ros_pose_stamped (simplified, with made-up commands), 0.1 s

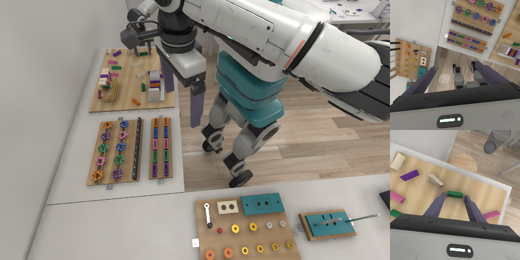R 308 -575 878, -9 -38 -92, -97 24 0, 61. L 423 123 1168, 0 0 -100, 0 -100 0, 128. Base. Camera 569 419 1532, -30 -47 -83, -86 52 2
right_pose: {position: {x: 0.3079, y: -0.5752, z: 0.8784}, orientation: {x: 0.604, y: -0.772, z: 0.123, w: 0.154}}
right_gripper: {position: 0.0615}
left_pose: {position: {x: 0.4228, y: 0.1229, z: 1.1682}, orientation: {x: -1.000, y: 0.000, z: -0.001, w: 0.000}}
left_gripper: {position: 0.1280}
base: {forward: 0.0000, left: 0.0000, turn_left: 0.000}

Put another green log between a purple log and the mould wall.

right_pose: {position: {x: 0.3079, y: -0.5752, z: 0.8764}, orientation: {x: 0.605, y: -0.772, z: 0.123, w: 0.153}}
left_pose: {position: {x: 0.4227, y: 0.1231, z: 1.1682}, orientation: {x: -1.000, y: 0.000, z: -0.001, w: 0.000}}
base: {forward: -0.0002, left: 0.0000, turn_left: 0.000}
